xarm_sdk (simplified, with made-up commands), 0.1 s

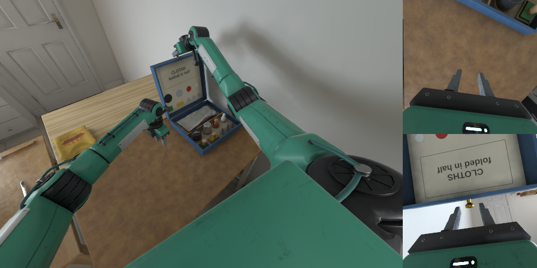R 945 -399 1173, 81 14 -57, -18 98 0, 45. L 643 -125 909, 0 0 -100, -93 -36 0, 40. Base. Head -31 49. Camera 124 -43 1519, 56 -34 -75, -52 -85 0
right.set_servo_cartesian([944.9, -398.7, 1173.2, -179.8, 55.2, -169.7])
right.set_gripper_position(349)
left.set_servo_cartesian([642.8, -124.6, 909.3, -179.8, -0.1, -69.0])
left.set_gripper_position(310)
base.move(0.0, 0.0, 0.0)
head.move(-31.4, 48.6)

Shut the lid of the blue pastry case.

right.set_servo_cartesian([955.2, -398.0, 1165.5, -179.9, 55.2, -169.8])
left.set_servo_cartesian([642.8, -124.5, 909.4, -179.8, -0.1, -69.0])
base.move(-0.1, 0.1, 0.0)
